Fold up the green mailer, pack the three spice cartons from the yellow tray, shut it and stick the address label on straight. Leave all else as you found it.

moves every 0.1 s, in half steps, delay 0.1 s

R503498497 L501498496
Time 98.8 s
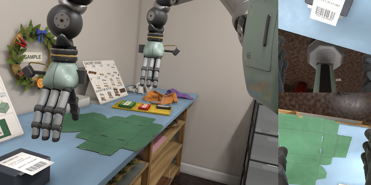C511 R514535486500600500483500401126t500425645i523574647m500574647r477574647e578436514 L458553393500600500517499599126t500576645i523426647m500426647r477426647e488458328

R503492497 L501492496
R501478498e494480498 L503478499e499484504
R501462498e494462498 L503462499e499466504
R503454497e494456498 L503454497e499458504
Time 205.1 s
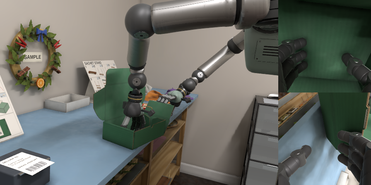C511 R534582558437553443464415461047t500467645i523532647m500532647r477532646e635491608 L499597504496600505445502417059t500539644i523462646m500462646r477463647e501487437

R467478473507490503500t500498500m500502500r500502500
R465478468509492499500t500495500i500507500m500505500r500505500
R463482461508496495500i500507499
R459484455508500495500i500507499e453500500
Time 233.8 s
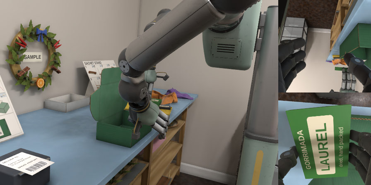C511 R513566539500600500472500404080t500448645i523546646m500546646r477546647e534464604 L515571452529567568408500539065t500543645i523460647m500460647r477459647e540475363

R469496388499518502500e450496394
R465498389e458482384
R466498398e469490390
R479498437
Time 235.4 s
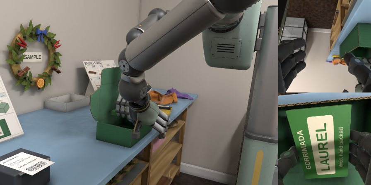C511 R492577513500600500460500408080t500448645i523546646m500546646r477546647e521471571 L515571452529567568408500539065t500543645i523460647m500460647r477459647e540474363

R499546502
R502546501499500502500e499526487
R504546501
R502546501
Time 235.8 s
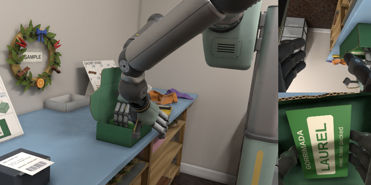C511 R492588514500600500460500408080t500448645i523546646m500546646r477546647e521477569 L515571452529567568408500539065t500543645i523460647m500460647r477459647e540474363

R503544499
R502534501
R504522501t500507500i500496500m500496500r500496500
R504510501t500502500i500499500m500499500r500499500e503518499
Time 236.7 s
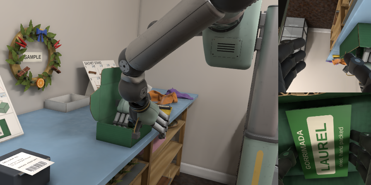C511 R492597513500600500460500408084t500446644i523547646m500548646r477548647e521484567 L515571452529567568408500539065t500543645i523460647m500460647r477459647e540474363

Rt500494500i500508500m500507500r500507500
Rt500494500i500509500m500508500r500508500
Rt500497500
hold
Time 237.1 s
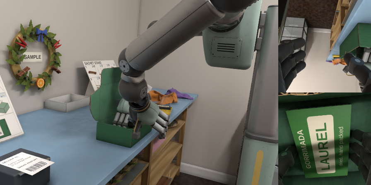C511 R492597513500600500460500408096t500441645i523555647m500555647r477555647e521484567 L515571452529567568408500539065t500543645i523460647m500460647r477459647e540474363

Ri500501500
Rm500501500
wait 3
R504470501
R504442501
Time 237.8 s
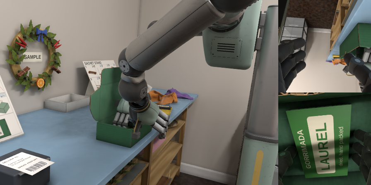C511 R492596513500600500460500408097t500442645i523556647m500556647r477556647e521484567 L515571452529567568408500539065t500543645i523460647m500460647r477459647e540474363

R507434498
R514436497
R514436497
R518436503t500501500e500454513
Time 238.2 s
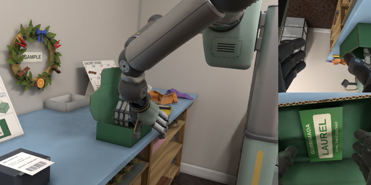C511 R494580513499600500460499408097t500442645i523556647m500556647r477556647e521474572 L515571452529567568408500539065t500543645i523460647m500460647r477459647e540474363

R538442536
R557452570500498500500t500502500i500498500m500499500r500499500
R558472596500486500500t500504500m500498500r500498500
R550490606501472498500t500501500
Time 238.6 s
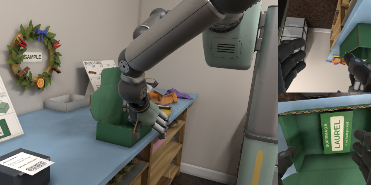C511 R502570522499600500462499408095t500443645i523556647m500556647r477556647e523467582 L515571451529567569408500539065t500543645i523460647m500460647r477459647e540474363

R538496599501462498500t500502500e538476574
R528498585501456498500t500505501i500497500m500497500r500497500e538474565
R524496584500452500500t500501500i500498500m500498500r500498500e541476560
R522496589500450500500t500502500i500498500m500498500r500498500
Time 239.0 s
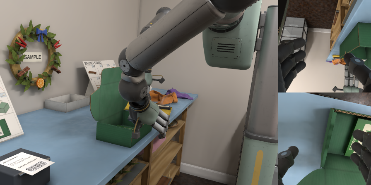C511 R510570546500600500496500400089t500446645i523553646m500553646r477553646e534461604 L515571452529567569408500539065t500543645i523460647m500460647r477459647e540474363

R523496594500452500500t500499500
R521494598500452500500t500501500i500498500m500498500r500499500
R520494601500452500500t500504500i500496500m500496500r500497500
R517494603502452501500t500502500i500498500m500498500r500498500
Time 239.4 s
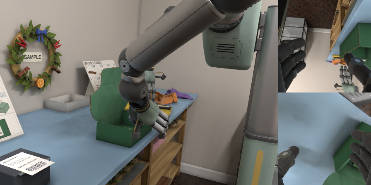C511 R513569564500600499528499404088t500446645i523552646m500552646r477552646e544458615 L515571452529567568408500539065t500543645i523460647m500460647r477459647e540474363

R514494606502452501500t500503500i500498500m500498500r500498500e568498553
R512492611502450501500t500499500e574510553
R512494616501450498500t500500501r500499500e575510550
R511494619500450500500t500504500i500497500m500497500r500497500e573506540
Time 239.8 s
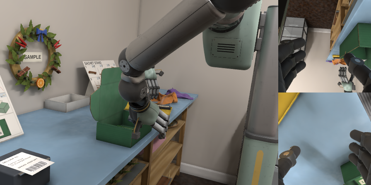C511 R516567591500600500564500423084t500448645i523550646m500550646r477550646e564457631 L515571452529567569408500539065t500543645i523460647m500460647r477459647e540474363

R508492621500452500500t500502500i500499500m500499500r500498500e568508534
R506490622502452501500t500503500i500498500m500498500r500498500e560512527
R505490624502450501500t500499500e552510521
R504492625502452501500t500501500r500499500e541508515
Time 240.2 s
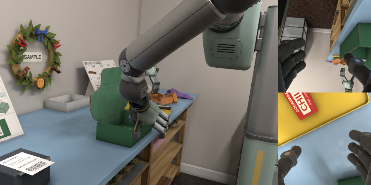C511 R517566618500600500587500451080t500450645i523548646m500548646r477548646e578459638 L515571452529567568408500539065t500543645i523460647m500460647r477459647e540474363

R502492627500454500500t500505500i500497500m500497500r500497500
R501492618500458500500t500500499i500499500m500499500r500499500e515510506
R501492573502472501500t500503500i500498500m500498500r500498500e507510503
R502498522t500499500i500501500m500501500r500501500e500506500
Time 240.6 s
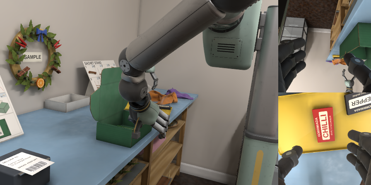C511 R517565641500600499597500478077t500452645i523547646m500546646r477547646e583461640 L515571452529567568408500539065t500543645i523460647m500460647r477459647e540475363

R500496500r500501500e498502499
Rr500501500
R501506496
R500542494
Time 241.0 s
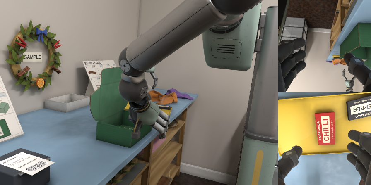C511 R516565641500600500598500478078t500451645i523547646m500547646r477547646e583461640 L515571452529567568408500539065t500543645i523460647m500460647r477459647e541475363

R500580489t500499500i500501500m500501500
R500600487500502500500
R500600487
R502586490
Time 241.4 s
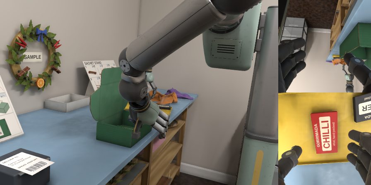C511 R516585639500600500597500477079t500451645i523548646m500548646r477547646e577471638 L515571452529567568408500539065t500543645i523460647m500460647r477459647e541475363

R502566494
R503546499
R502528501
hold
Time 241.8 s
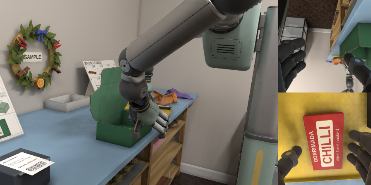C511 R516595638500600500597500477079t500451645i523548646m500548646r477547646e574477637 L515571452529567568408500539065t500543645i523460647m500460647r477459647e541475363

R502502501
hold
R503498499t500504500i500496500m500496500r500496500
Rt500505500i500495500m500495500r500495500
Ri500495500m500495500r500495500
Ri500495500m500495500r500495500
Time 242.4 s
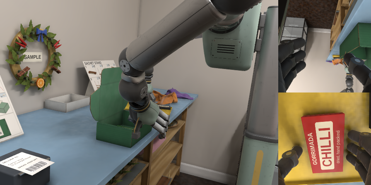C511 R516596638500600500597500478075t500453645i523545646m500545646r477545646e574478637 L515571452529567568408500539065t500543645i523460647m500460647r477459647e541475363

Rt500502500i500495500m500495500r500495500
Rt500502500i500495500m500495500r500495500
Rt500504500i500495500m500495500r500495500
Rt500505500i500495500m500495500r500495500
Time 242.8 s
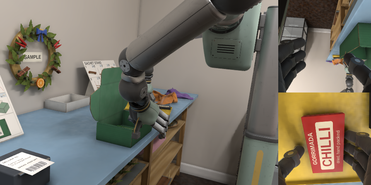C511 R516596638500600500597500478065t500456645i523539646m500539646r477539646e574478637 L515571452529567568408500539065t500543645i523460647m500460647r477459647e541475363

Ri500495500m500495500r500495500
Rt500505500i500495500m500495500r500495500
Rt500505500i500495500m500495500r500495500
Rt500501500i500500501m500500501r500500501
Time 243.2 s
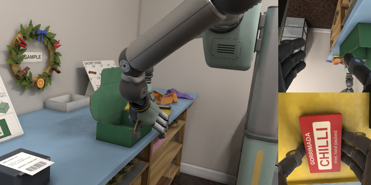C511 R516596638500600500597500477057t500459645i523534647m500534647r477534647e574478637 L515571452529567568408500539065t500543645i523460647m500460647r477459647e541475363

Rt500504499i500499500m500499500r500499500
Rt500507499i500497499m500497499r500497499
Rt500508499i500496499m500496499r500496499
Rt500509499i500495499m500495499r500495499
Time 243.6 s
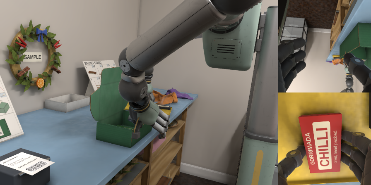C511 R516596638500600500597500477056t500460645i523534647m500534647r477534647e574478637 L515571452529567568408500539065t500543645i523460647m500460647r477459647e541475363

hold
hold
R502480501
R504456500e507470505
R508428496
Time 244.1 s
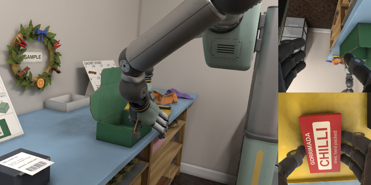C511 R516592638500600500597500478055t500460645i523534646m500534646r477534646e575475638 L515571452529567568408500539065t500543645i523460647m500460647r477459647e541475363

R517416489500502500500
R517432455500514500500
R513452419500528500500
R508470394500538500500
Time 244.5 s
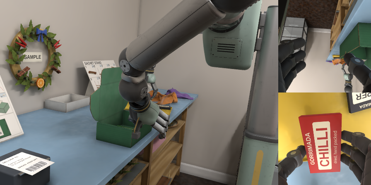C511 R519579631499600500595501470055t500460645i523534646m500534646r477534646e581468640 L515571452529567568408500539065t500543645i523460647m500460647r477459647e540474363

R505478384498542499500
R504482380499544497500e460498487
R502482381500546500500e448494480
R500482380500546500500
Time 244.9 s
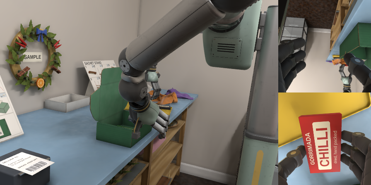C511 R520574606500600500581500442055t500460645i523534646m500534646r477534646e577468638 L515571452529567568408500539065t500543645i523460647m500460647r477459647e540474363

R500482380498548499500
R497484383498548499500
R494484385498550499500
R492486390500548500500e422502452
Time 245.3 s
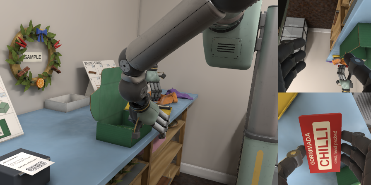C511 R519571580500600500556500417055t500460645i523534646m500534646r477534646e563469632 L515571452529567568408500539065t500543645i523460647m500460647r477459647e540474363

R491486392500548500500e416482439
R488486395500548500500e419484431
R485488396497550501500e427490428
R486492401498550499500e431484423
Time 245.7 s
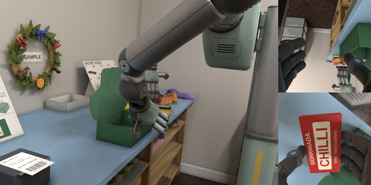C511 R516568554500600500518500402055t500460645i523534646m500534646r477534646e542467614 L515571452529567568408500539065t500543645i523460647m500460647r477459647e541475363

R481490408500548500500e436486419
R480492409500548500500e446502427
R477490408497548501500e452496418
R473492411497546501500e457486416
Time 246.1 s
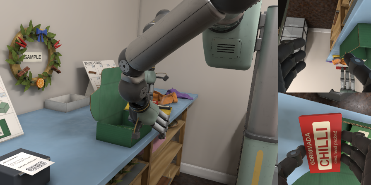C511 R512566536500600500487500401055t500460645i523534646m500534646r477534646e532465601 L515571452529567568408500539065t500543645i523460647m500460647r477459647e540475363

R469494407500542500500e459496410
R462496402500528500500e464506403
R458496401499516502500
R474496439
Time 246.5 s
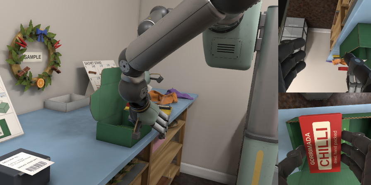C511 R503565512500600500461500408055t500460645i523534646m500534646r477534646e522465575 L515571452529567568408500539065t500543645i523460647m500460647r477459647e541475363

R494498481
R503498503
hold
hold
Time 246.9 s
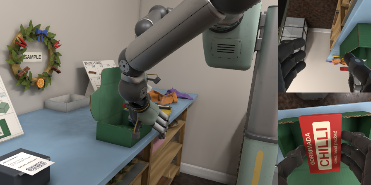C511 R501565509500600500460500408055t500460645i523534646m500534646r477534646e521465573 L515571452529567568408500539065t500543645i523460647m500460647r477459647e540475363

hold
R487514506
R474528514
R468534518
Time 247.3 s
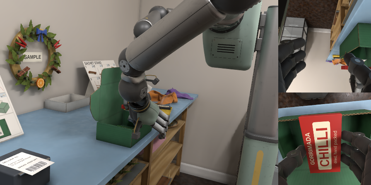C511 R498568510500600500460500408055t500460645i523534646m500534646r477534646e521467573 L515571451529567569408500539065t500543645i523460647m500460647r477459647e541475363

R470534517
R475540514
R482544508
R492548505
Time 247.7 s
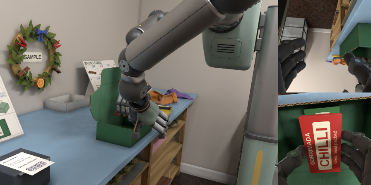C511 R493576513500600500460500408055t500460645i523534646m500534646r477534646e521471572 L515571452529567568408500539065t500543645i523460647m500460647r477459647e541475363

R499550502
R504550501
R504548500
R504536500e499520485
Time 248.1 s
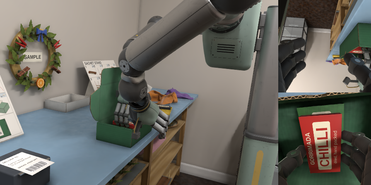C511 R492589513500600500460500408055t500460645i523534646m500534646r477534646e521480570 L515571452529567568408500539065t500543645i523460647m500460647r477459647e541475363

R502522501t500506500i500497500m500497500r500497500
R502510501t500502500i500499500m500499500r500499500
Rt500499500i500501500m500501500r500501500
hold
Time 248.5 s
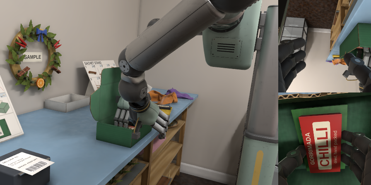C511 R492592513500600500460500408057t500459645i523535647m500535647r477534647e521482568 L515571452529567568408500539065t500543645i523460647m500460647r477459647e540474363

Rt500499500i500501500m500501500r500501500
Rt500499500i500501500m500501500r500501500
Rt500497500i500503500m500503500r500503500
Rt500493500i500508500m500508500r500509500
Rt500494500i500508500m500508500
Rt500497500
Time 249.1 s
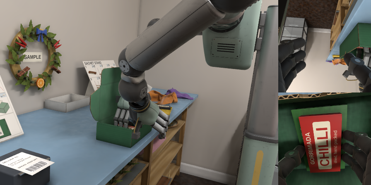C511 R492592513500600500460500408069t500454645i523541647m500541647r477541647e521481569 L515571452529567568408500539065t500543645i523460647m500460647r477459647e540474363

hold
Rt500501500
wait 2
R504466501
R506432500
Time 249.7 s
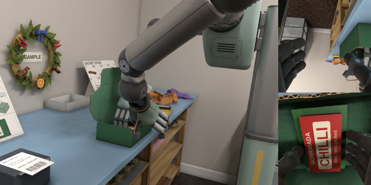C511 R492589513500600500460500408072t500454645i523544647m500543647r477544647e521480569 L515571452529567568408500539065t500543645i523460647m500460647r477459647e540474363

R514420497
R523426500
R542436531e509454544 Le497498501
R557450570e523460577
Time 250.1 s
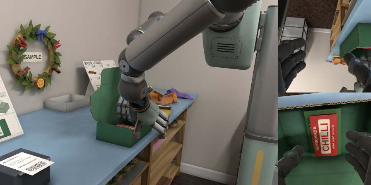C511 R497573515499600500460500408072t500454645i523544647m500543647r477544647e522470576 L515571451529567569408500539065t500543645i523460647m500460647r477459647e540474363

R555472598e533472595
R550490613499498497500 Le500506500
R546498617501494498500
R546500616501492498500
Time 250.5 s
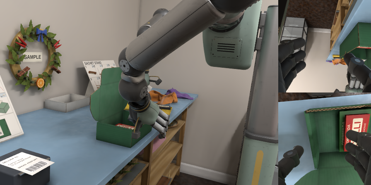C511 R508570539500600500462500407072t500454645i523544647m500543647r477544647e531465599 L515571452529567568408500539065t500543645i523460647m500460647r477459647e541475363

R545496613500490500500
R546496617500488500500e577484591
R546494616500490500500e582476582
R546494616503490499500m500501500
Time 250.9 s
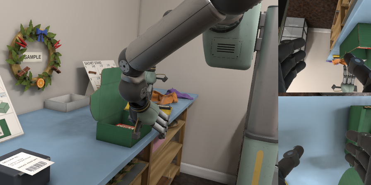C511 R516569560500600499469499405072t500454645i523544647m500543647r477544647e543463615 L515571452529567568408500539065t500543645i523460647m500460647r477459647e541475363

R546494616503490499500
R547494614500490500500
R547494614500490500500
R546492616500492500500
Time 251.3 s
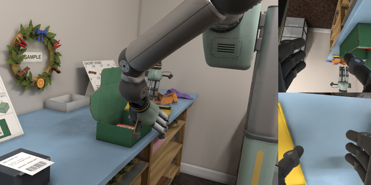C511 R526568589500600500477499403072t500454645i523544647m500544647r477544647e571460635 L515571452529567568408500539065t500543645i523460647m500460647r477459647e541475363

R547492614501492498500e611514539
R546492616503490499500e608516530
R547494614502490501500e602510519
R547492614502490501500e596506512
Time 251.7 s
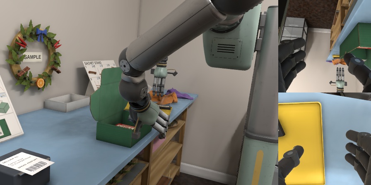C511 R536567614500600500484500401072t500454645i523544647m500544647r477544647e595463642 L515571452529567568408500539065t500543645i523460647m500460647r477459647e541475363

R547490614500492500500
R547490614501492498500
R548492612503490499500
R544490604503490499500
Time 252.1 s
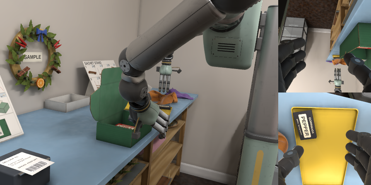C511 R545565636500600499489499401072t500454645i523544647m500544647r477544647e610465643 L515571452529567568408500539065t500543645i523460647m500460647r477459647e540475363

R527492564
R509496521
R500498500502500501500
hold
